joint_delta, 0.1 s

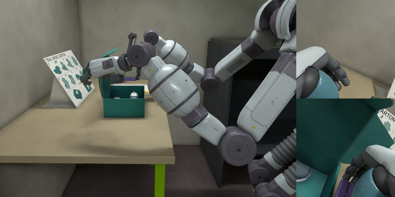R joints 64 22 -15 100 25 -93 13, 823 -225 924, 0 -1 -100, 99 11 0, 63, tips 23 15 153, 30 98 155, 6 99 154. L joints 53 13 -2 111 19 -73 66, 845 191 1004, 49 -66 -58, -80 -60 0, 44, tips 22 -26 153, 30 -90 155, 5 -91 155. Torso joints 433. Base. Camera 441 1116 1217, 19 -94 -29, -98 -20 1

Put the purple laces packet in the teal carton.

R499482477504509507483486t501511499i500493499m500496499 L500500500500500500500501t500500500m501500500 B500500500
